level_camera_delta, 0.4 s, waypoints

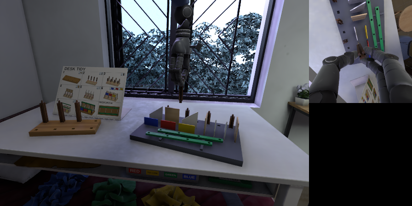R 115 129 712, 0 100 -6, -61 -5 -79, 5, tips 0 -16 176, 15 18 178, -15 6 176. Base. Camera 367, 0 31 95, 100 -1 0

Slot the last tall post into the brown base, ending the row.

R351523497500489500495t500504499i500495499m500501500 B500500500
